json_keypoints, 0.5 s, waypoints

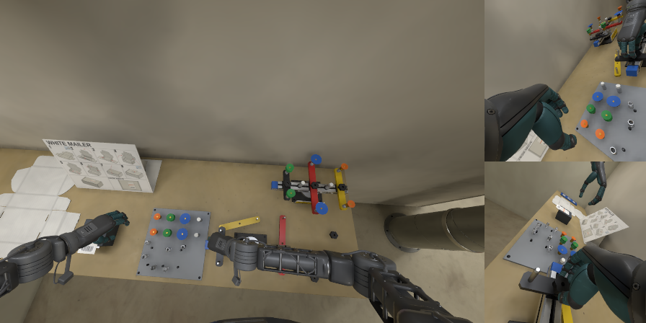R 200 89 983, 0 0 -100, 38 93 0, 23, tips 11 26 124, 25 66 125, 6 64 123, -10 41 58. L 272 449 1098, 1 1 -100, -80 60 0, 45, tips 15 -17 124, 21 -77 126, 4 -77 125, -12 -77 122. Base. Camera 219 -3 1796, 40 -2 -92, -5 -100 0
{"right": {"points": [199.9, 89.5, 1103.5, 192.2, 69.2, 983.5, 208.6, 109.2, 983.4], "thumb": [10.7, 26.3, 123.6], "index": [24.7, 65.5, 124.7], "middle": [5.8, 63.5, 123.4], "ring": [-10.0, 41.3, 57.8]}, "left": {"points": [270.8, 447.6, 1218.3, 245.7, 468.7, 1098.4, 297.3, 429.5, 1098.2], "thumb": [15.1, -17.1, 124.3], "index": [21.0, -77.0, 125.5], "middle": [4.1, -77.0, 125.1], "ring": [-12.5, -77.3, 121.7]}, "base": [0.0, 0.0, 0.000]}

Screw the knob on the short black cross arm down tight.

{"right": {"points": [198.0, 90.7, 1103.5, 190.4, 78.6, 983.5, 206.4, 102.1, 983.5], "thumb": [21.6, 63.3, 107.6], "index": [21.3, 45.9, 117.7], "middle": [5.0, 50.1, 117.4], "ring": [-10.0, 42.0, 56.4]}, "left": {"points": [270.3, 448.4, 1218.5, 245.0, 469.8, 1098.6, 297.0, 430.3, 1098.4], "thumb": [15.1, -17.0, 124.3], "index": [21.0, -76.8, 125.7], "middle": [4.1, -77.2, 125.2], "ring": [-12.5, -77.2, 121.7]}, "base": [0.0, 0.1, 0.000]}
